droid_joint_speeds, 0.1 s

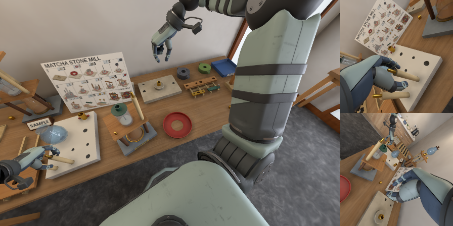R joints 153 16 -18 77 -69 -56 -32, 494 -235 361, 0 0 -100, 28 96 0, 10, tips 13 23 105, 13 55 105, 5 36 62, -8 34 55. L joints 142 84 43 124 55 2 -75, 435 320 143, 0 0 -100, -91 41 0, 37, tips 13 -15 104, 20 -64 105, 5 -64 105, -8 -34 56. Torso joints 689. Base. Head -32 57. Camera 113 -36 628, 46 -28 -84, -52 -85 0

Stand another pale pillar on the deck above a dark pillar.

[0.00, 0.00, 0.00, 0.00, 0.00, 0.00, 0.00, 0.88, 0.000, 0.000, 0.000, 0.000, 0.000, 0.000, 0.000, 0.000, 0.000, 0.000, 0.000, 0.000, 0.00, 0.00, 0.00, 0.00, 0.00, 0.00, 0.00, 0.56, 0.004, -0.037, 0.000, -0.010, 0.012, -0.001, -0.013, 0.013, 0.001, 0.000, 0.000, 0.000, 0.000, 0.000, 0.000, 0.00, 0.00, 0.00]
